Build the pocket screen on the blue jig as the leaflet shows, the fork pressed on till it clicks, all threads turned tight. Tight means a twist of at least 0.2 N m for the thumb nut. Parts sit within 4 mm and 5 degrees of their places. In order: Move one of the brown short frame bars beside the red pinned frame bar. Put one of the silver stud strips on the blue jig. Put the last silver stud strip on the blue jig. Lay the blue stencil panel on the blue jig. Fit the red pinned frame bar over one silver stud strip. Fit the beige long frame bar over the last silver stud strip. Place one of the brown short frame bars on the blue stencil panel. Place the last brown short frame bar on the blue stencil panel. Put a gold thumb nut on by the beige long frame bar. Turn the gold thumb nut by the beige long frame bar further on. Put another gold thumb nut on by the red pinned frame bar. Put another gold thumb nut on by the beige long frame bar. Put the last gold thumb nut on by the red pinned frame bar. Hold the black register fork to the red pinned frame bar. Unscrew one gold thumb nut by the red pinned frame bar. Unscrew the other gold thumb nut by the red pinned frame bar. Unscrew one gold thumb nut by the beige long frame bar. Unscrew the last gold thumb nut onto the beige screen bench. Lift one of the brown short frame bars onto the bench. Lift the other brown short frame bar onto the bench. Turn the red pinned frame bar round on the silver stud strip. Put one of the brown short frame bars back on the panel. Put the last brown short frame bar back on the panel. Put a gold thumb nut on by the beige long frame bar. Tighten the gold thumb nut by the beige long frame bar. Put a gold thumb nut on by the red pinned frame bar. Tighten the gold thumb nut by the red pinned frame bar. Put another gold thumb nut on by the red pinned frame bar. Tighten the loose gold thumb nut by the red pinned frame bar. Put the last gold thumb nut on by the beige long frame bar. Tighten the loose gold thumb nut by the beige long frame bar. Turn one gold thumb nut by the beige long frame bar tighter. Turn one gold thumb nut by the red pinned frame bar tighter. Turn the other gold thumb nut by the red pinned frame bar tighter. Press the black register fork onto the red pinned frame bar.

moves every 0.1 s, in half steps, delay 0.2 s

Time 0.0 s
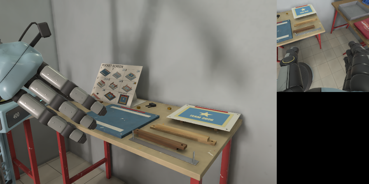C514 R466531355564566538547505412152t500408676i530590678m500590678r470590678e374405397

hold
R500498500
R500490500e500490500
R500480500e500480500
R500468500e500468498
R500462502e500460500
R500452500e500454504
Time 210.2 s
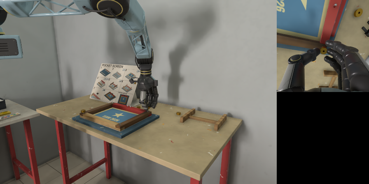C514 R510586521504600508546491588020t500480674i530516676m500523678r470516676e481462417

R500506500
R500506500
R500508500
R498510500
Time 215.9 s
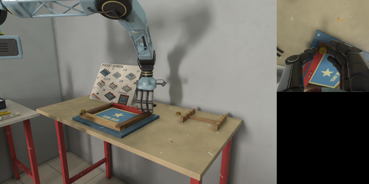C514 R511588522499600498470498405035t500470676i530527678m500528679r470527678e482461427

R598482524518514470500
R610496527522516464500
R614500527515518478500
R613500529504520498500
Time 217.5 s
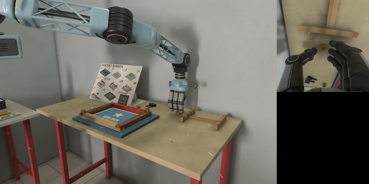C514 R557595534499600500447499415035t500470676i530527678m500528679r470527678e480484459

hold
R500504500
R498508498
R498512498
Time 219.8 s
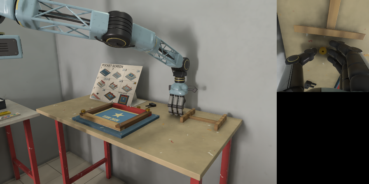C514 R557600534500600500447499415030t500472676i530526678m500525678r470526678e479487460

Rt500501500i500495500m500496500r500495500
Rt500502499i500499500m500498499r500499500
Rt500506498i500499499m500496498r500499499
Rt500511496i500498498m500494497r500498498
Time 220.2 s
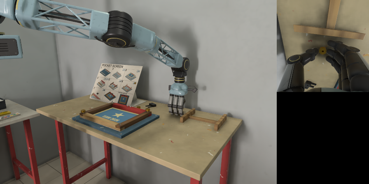C514 R557600534500600499447499415023t500475676i530521678m500522679r470521678e479487460

Ri500497499r500497499
Rt500510497i500497499m500492498r500497499
Rt500507498m500490498
Rm500489497
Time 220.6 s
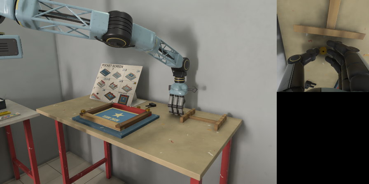C514 R557600534500600499447499415021t500479674i530519676m500523678r470519677e479487460

Rt500506498i500499500m500487496r500498500
R500494500i500499500
R500478500t500507498
R498456498500496500500
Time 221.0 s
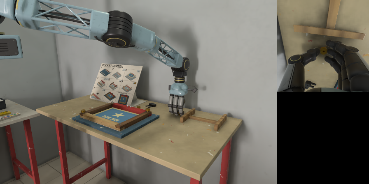C514 R557600534500600499447499415021t500480674i530517676m500524679r470517676e479487460

R489428491500488500500
R474412481502474500500
R454424466502454500500
R437450454502438500500
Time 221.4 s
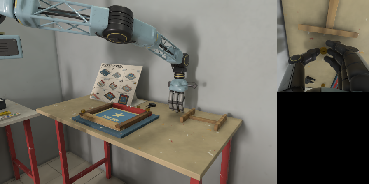C514 R556592533500600499450500414021t500480675i530516676m500524679r470515676e481481456

R431478450502430502500
R433492452502430502500
R437500456502430502500
R438500459502430502500
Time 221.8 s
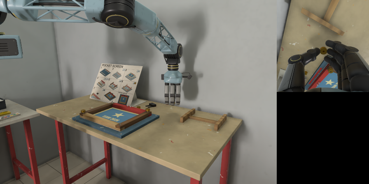C514 R545581525501600501486501401021t500480675i530516676m500524679r470515676e483468436

R444500459502428500500
R446500461500430500500e491494439
R446500463500430500500
R448500464500430500500
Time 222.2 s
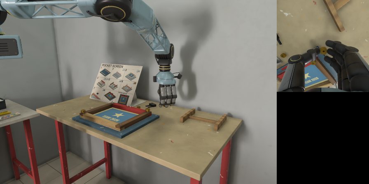C514 R533581517501600502535502406021t500480675i530516676m500524679r470515676e482464422

R450500464502430498500
R450500464502430498500
R450500464500432498500
R450500464500432498500e485494452
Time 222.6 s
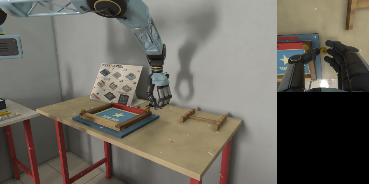C514 R522581509502600503576501434021t500480675i530516676m500524679r470515676e479462411

R450500466500430498500
R450500464500430498500
R450498464500430498500
R448500464500430498500e483484458
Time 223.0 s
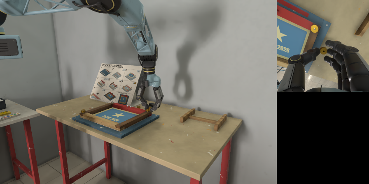C514 R512581502502600505598499478021t500480675i530516676m500524679r470515676e476460401

R448500462500430498500e483486460
R446500461500432496500t500507498i500499500m500486496e481486457
R442500461500432496500e480482461
R440500459498430496500e479478457
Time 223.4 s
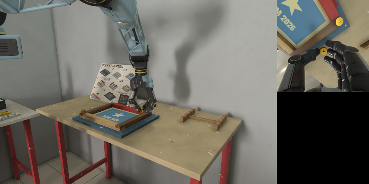C514 R502581494502600506596496527021t500480675i530516676m500524679r470515676e473456392

R437500454498430496500e477476457
R433500452498432496500e476472461
R429502451500436496500e474470461
R435500454500444496500e474472463
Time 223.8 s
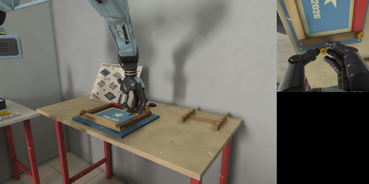C514 R490581486503600507572492569021t500479675i530515676m500523679r470515676e468452384

R446500461498458498500e479480469
R461504473498474500500
R481502488500488500500
hold
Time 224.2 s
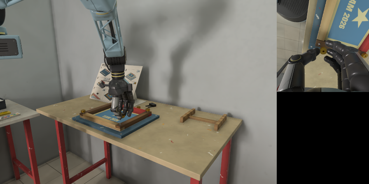C514 R477581477504600509539491592021t500479675i530515676m500523679r470515676e463447376

hold
hold
hold
R500504500
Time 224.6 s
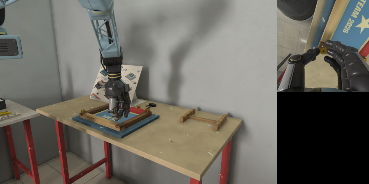C514 R474582475503600509534490594021t500479675i530515676m500523679r470515676e462446375

R502510502
R502512502
R502512502
R500510500
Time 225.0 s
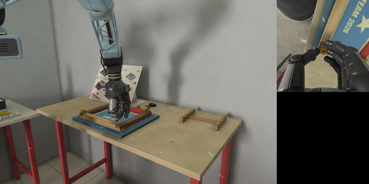C514 R474583475503600509534491594021t500479675i530515676m500523679r470515676e463447375

R500510500
R500510500
R500508500
R500506500
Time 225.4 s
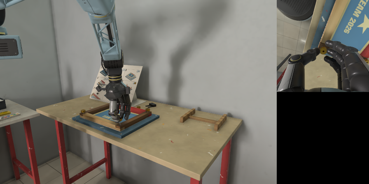C514 R475585476503600509534491594021t500479675i530515676m500523679r470515676e463448376

R500506500
hold
R500504500
R500504500
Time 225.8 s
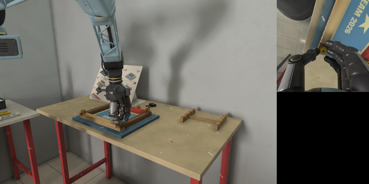C514 R475587476503600509534490594021t500479675i530515676m500523679r470515676e464449376

R500508500e500512498
R500510500e502512502
R500510500e502512502
R500508500e502506502
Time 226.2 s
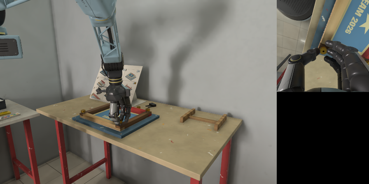C514 R475588476503600509534491594021t500479675i530515676m500523679r470515676e464451376

R498506500e500508500
R500500500
R500498500
Ri500499500m500486495r500499500
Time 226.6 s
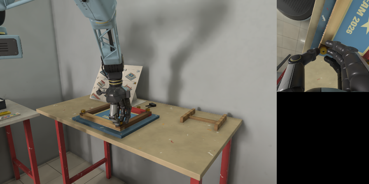C514 R475589476503600509534490594021t500479675i530515676m500523679r470515676e464452376

hold
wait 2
R498500500492518503500
R496500500487540507500
R496500502489562505500t500508498i500499500m500484495r500499500e510520515
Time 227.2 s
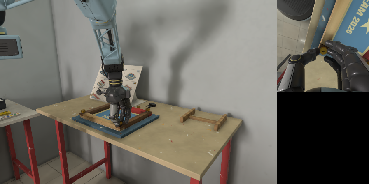C514 R475589476503600509534491594021t500479675i530515676m500523679r470515676e464452376

R496500500496578502500
R496500498498586500500e494542485
R498500500500590500500m500485495
R498502500500590500500t500506498i500501500m500487496e490546483
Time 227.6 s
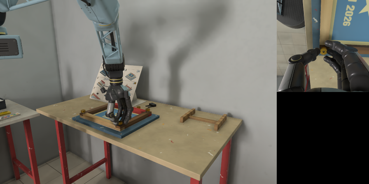C514 R474589476502600502567497574019t500480675i530514676m500523679r470514676e466455379

R498502500500590500500t500504498r500501500
R498502500500592500500t500504499i500502501m500488497
R500502500500592500500t500503499r500502501e489546487
R498502502500590500500t500504499m500487496e486552480
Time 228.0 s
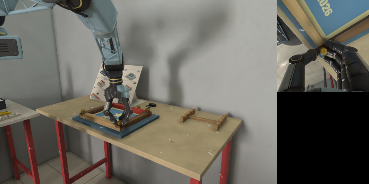C514 R474589476502600500598498520019t500480675i530514676m500523679r470514676e464463375

R498502500500590500500r500501500e486554484
R498502500498592500500m500489496e487550486
R500502502498594500500t500504499
R500502502500594498500i500501500m500490497r500501500e485550488
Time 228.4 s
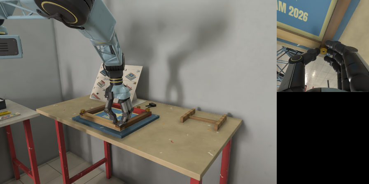C514 R474589476502600499591498458019t500480676i530515677m500522679r470515677e462472372

R500502502500594498500m500489496e482554484
R498500500500594500500
R498500500500596500500e481552490
R500502500498594500500t500506498i500499500m500489497r500499500
